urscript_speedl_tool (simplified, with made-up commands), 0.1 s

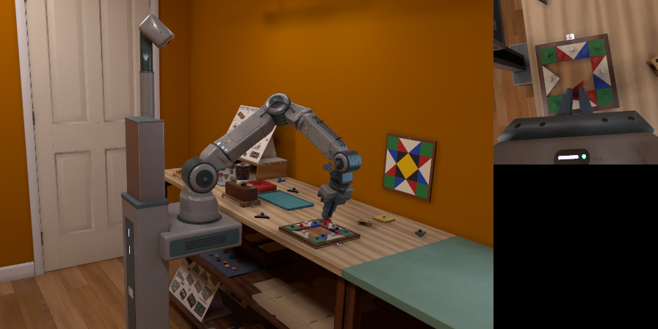R 295 513 1590, -19 92 35, 88 0 48, 12. Base. Camera 604, 1 21 98, 100 -2 0

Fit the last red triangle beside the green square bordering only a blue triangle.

speedl(in_tool([0.019, -0.121, 0.059, 0.31, 0.02, -0.49]), a=5)
rq_move(255)
set_base([0.000, 0.000, 0.00])
